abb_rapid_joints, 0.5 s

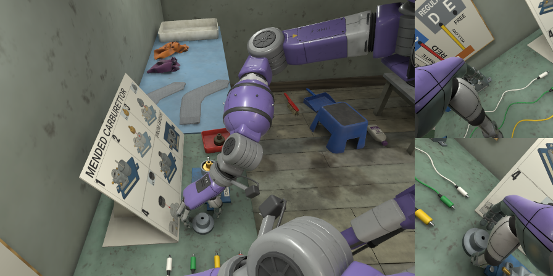R joints 100 27 -107 96 33 -57 83, 538 -27 31, 0 0 -100, 98 19 0, 54, tips 15 12 124, 24 81 125, 6 81 125, -10 41 66. L joints 107 63 -86 114 55 -67 58, 537 237 200, 0 0 -100, -100 0 0, 96, tips 15 12 123, 21 -106 124, 4 -106 125, -13 -107 122. Torso joints 438. Camera 500 348 623, 2 -76 -65, -100 2 -6
T_ROB_R: MoveAbsJ [100.4,26.8,-107.3,96.3,33.1,-57.5,82.9], vmax, fine, tool0;
T_ROB_R: g_MoveTo 54.3;
T_ROB_R: Set_thumb [14.6,11.8,124.2];
T_ROB_R: Set_index [24.0,81.1,124.9];
T_ROB_R: Set_middle [6.0,81.1,125.2];
T_ROB_R: Set_ring [-9.9,40.6,65.8];
T_ROB_L: MoveAbsJ [107.4,63.0,-85.8,114.0,55.2,-66.8,57.6], vmax, fine, tool0;
T_ROB_L: g_MoveTo 96.0;
T_ROB_L: Set_thumb [15.1,12.0,123.1];
T_ROB_L: Set_index [21.1,-105.7,124.2];
T_ROB_L: Set_middle [4.0,-106.2,125.3];
T_ROB_L: Set_ring [-12.5,-106.9,121.6];
Set_torso [438.5];

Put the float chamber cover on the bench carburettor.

T_ROB_R: MoveAbsJ [100.3,26.6,-107.2,96.3,33.0,-57.6,82.9], vmax, fine, tool0;
T_ROB_R: g_MoveTo 36.6;
T_ROB_R: Set_thumb [14.8,21.0,124.3];
T_ROB_R: Set_index [24.0,72.3,125.0];
T_ROB_R: Set_middle [6.0,71.1,125.2];
T_ROB_R: Set_ring [-9.9,40.6,65.9];
